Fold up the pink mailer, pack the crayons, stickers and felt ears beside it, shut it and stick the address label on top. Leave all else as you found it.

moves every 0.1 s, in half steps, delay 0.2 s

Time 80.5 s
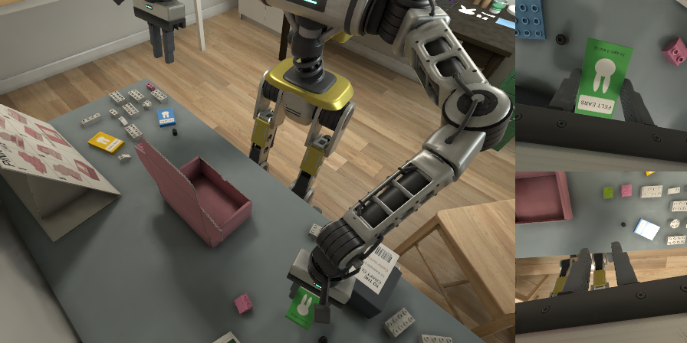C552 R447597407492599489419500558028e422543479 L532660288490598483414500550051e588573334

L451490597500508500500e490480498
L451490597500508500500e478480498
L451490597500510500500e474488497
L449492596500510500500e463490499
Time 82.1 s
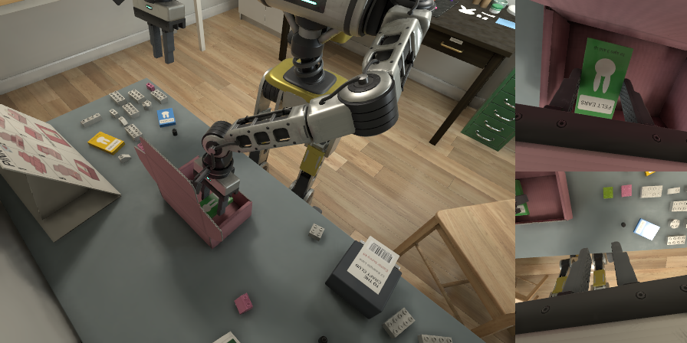C552 R447597407492599489419500558028e422543479 L478664344487598487428500569051e548574342

L500522498
hold
L500500500
hold
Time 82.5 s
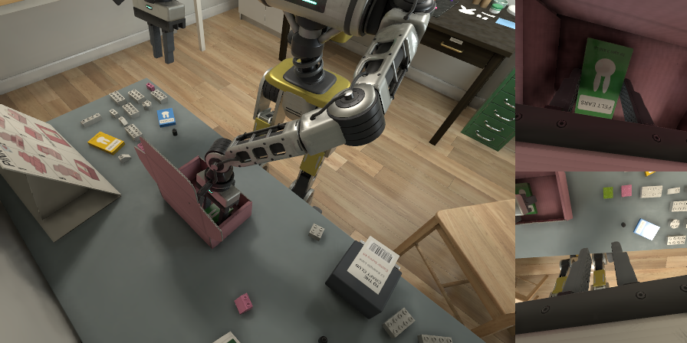C552 R447598407492599489419500558028e422543479 L478674344486598486428500569051e547583345

hold
L502500500500500500509
hold
hold
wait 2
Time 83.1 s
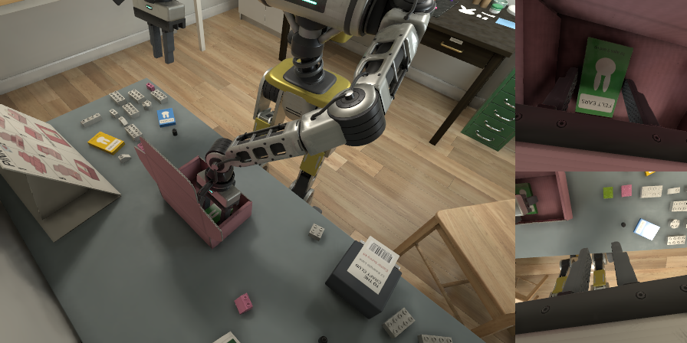C552 R447598407492599489419500558028e422543479 L478674344486598486428500569060e547583345

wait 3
R475522500499516504504 L500456500
R451546500499530506509 L500414500e513442483
R442556502499536506500 L502396499e517430482
R444554502498536508505 L512400501500500498500e525436484
R444554500496536507500 L529406499500498498500e540442481
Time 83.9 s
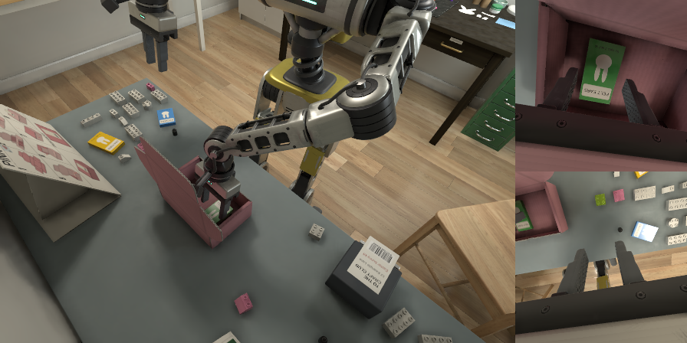C552 R440604407488599490428498569037e421545480 L478662344486598486428500570060e548577343

R444554500496536507505 L548414500500496498500e552444480
R444554500499536506500 L562424501502494499500e560446482
R444552500498536508505 L570428501502494499500
R444554500498536508500 L574432500502494499500
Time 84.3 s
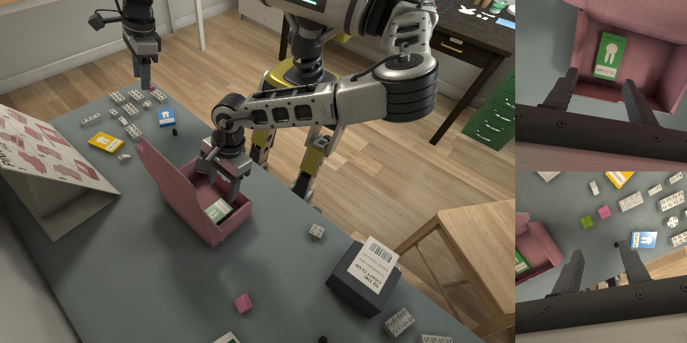C552 R428616407480598492450497587047e420550480 L486642344487598486427500568060e557563338

R444554500498536508504 L574432500502494499500
R442554500498534508500e497512481 L574434500503494497500
R442552500498534508505e496516483 L574432500503494497500
R444552500497536505500 L576432501500494498500
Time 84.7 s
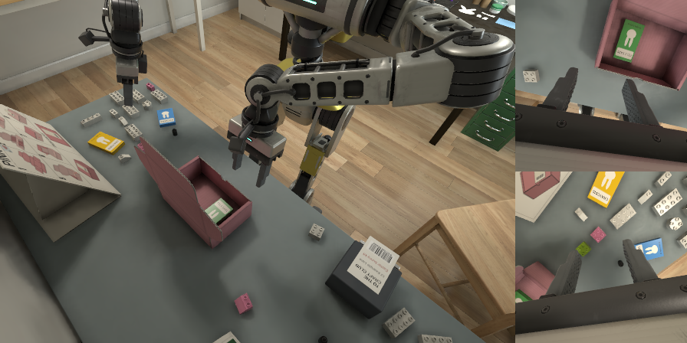C552 R415628407473596498476495597056e419554477 L502627344488598487424500565060e574553336

R444554500497536505505 L576432501500494498500
R444554500498534508500 L574432500503494497500
R444554500498536508505 L575434498503494497500e579482522
R444552500498536508500e499536471 L574434500502494499500e578486526
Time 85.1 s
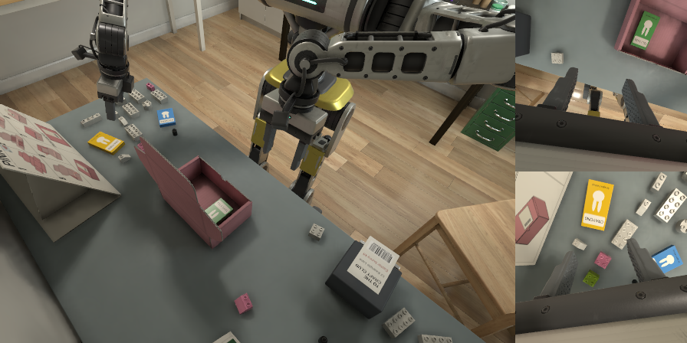C552 R403640408469595504503497600066e418559472 L518611345490599487421500561060e592547337

R444552500498534508505e501542471 L570436501502494499500e570494526
R444554500498534508500 L543460501
R449550499496534507500 L515488500
R469532500497520503500 L500500498500500498500
